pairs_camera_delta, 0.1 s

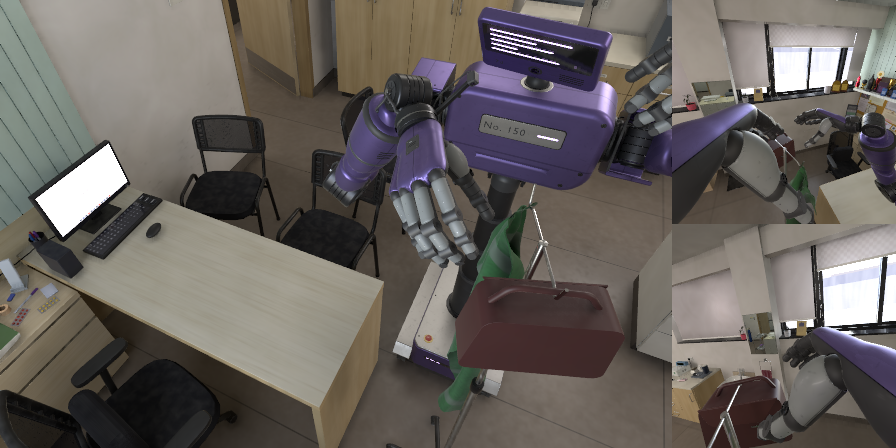R 272 9 859, 57 82 7, -49 41 -77, 149, tips 26 -6 217, 37 170 220, 7 170 220, -22 171 213, -48 167 187. L 589 -263 854, -56 46 69, 44 -54 71, 168, tips 26 19 216, 37 -182 218, 7 -183 219, -22 -184 213, -49 -181 180. Camera 1593, -3 -69 -72

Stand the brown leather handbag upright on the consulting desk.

R: position x=+8 y=+32 z=-31 rotation rx=+3.6 ry=-3.2 rz=-1.2 grip=+1 thumb thumb_x=+0 thumb_y=-1 thumb_z=+0 index index_x=+0 index_y=+0 index_z=+0 middle middle_x=+0 middle_y=+0 middle_z=+0 ring ring_x=+0 ring_y=+0 ring_z=-1 little little_x=-1 little_y=+4 little_z=-2 | L: position x=+2 y=+0 z=+0 rotation rx=+0.2 ry=+0.1 rz=+0.1 index index_x=+0 index_y=+0 index_z=+0
